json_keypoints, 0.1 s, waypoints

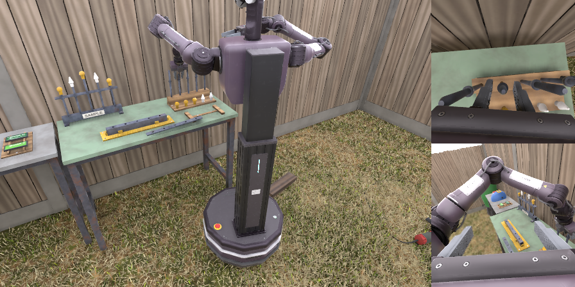R 315 59 1289, -1 98 -21, 100 -1 -10, 110. L 639 306 970, 38 6 -92, 14 -99 0, 36. Base. Camera -1142 411 1615, 81 -16 -56, -20 -98 0
{"right": {"points": [315.8, -58.2, 1314.2, 250.0, 59.8, 1295.2, 379.3, 58.3, 1282.5]}, "left": {"points": [593.2, 299.0, 1080.6, 643.2, 278.1, 969.9, 635.5, 333.6, 970.2]}, "base": [0.0, 0.0, 0.000]}

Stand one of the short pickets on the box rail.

{"right": {"points": [315.7, -57.9, 1313.8, 249.9, 60.2, 1295.2, 379.3, 58.7, 1282.3]}, "left": {"points": [592.1, 301.1, 1080.2, 639.8, 296.8, 969.7, 637.3, 316.6, 969.7]}, "base": [-0.5, -0.1, 0.000]}
